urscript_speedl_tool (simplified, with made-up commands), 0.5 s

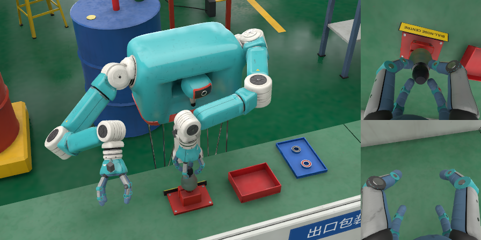R -240 1074 912, 4 74 -67, -76 46 46, 89, tips 0 -51 123, 51 0 123, 0 51 123, -51 0 123. L -11 1139 1092, 0 100 1, 27 0 96, 40, tips 0 27 123, 27 0 123, 0 -27 123, -27 0 123. Base. Camera 1304, -2 64 77, 100 4 0

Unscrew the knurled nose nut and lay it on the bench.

right: speedl(in_tool([0.000, 0.000, 0.000, 0.00, 0.00, 0.00]), a=5)
right: rq_move(74)
right: set_thumb([0.000, 0.000, 0.000])
right: set_index([0.000, 0.000, 0.000])
right: set_middle([0.000, 0.000, 0.000])
right: set_ring([0.000, 0.000, 0.000])
left: speedl(in_tool([0.000, -0.001, -0.001, 0.01, 0.00, -0.05]), a=5)
left: rq_move(205)
left: set_thumb([0.000, -0.016, 0.000])
left: set_index([-0.015, 0.000, 0.000])
left: set_middle([0.000, 0.019, 0.000])
left: set_ring([0.018, 0.000, 0.000])
set_base([0.000, 0.000, 0.000])
